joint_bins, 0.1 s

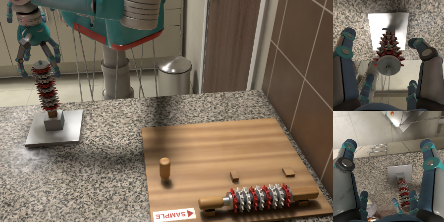R joints 100 13 -52 86 97 -110 5, 349 60 1178, 0 0 -100, 0 100 0, 126, tips 0 -73 123, 72 0 123, 0 72 123, -72 0 123. L joints 83 67 -63 104 -79 97 61, 448 272 1110, 0 -1 -100, 100 10 0, 90, tips 0 52 126, 74 0 122, 0 -52 126, -74 0 124. Torso joints 499. Base. Camera 801 1115 1568, -57 -57 -59, -70 71 0

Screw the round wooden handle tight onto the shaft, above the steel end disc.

128 128 128 128 128 128 128 255 128 128 128 128 128 128 128 128 128 128 128 128 128 128 128 128 128 128 128 255 128 129 128 128 128 128 128 128 128 128 128 128 128 128 128 128
